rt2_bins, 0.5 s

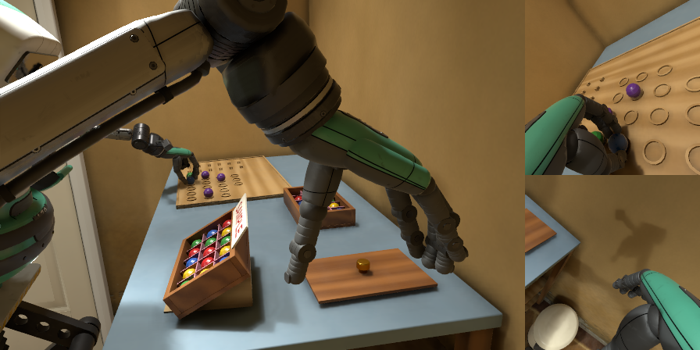R 519 -377 216, 0 0 -100, 100 0 0, 96, tips 15 -12 123, 21 106 124, 4 106 125, -13 107 122, -28 104 102. L 399 596 33, 20 12 -97, -81 -54 -23, 23, tips 15 -28 125, 24 -65 125, 6 -66 125, -9 -40 66, -21 -40 59. Base. Camera 379 -637 377, 21 94 -28, 97 -23 -5

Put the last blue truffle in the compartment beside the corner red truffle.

0 128 128 128 128 128 128 0 128 128 128 128 128 128 128 128 128 128 128 128 128 128 128 130 127 151 128 128 125 236 128 126 127 128 130 128 128 130 128 128 128 125 128 128 125 128 128 128
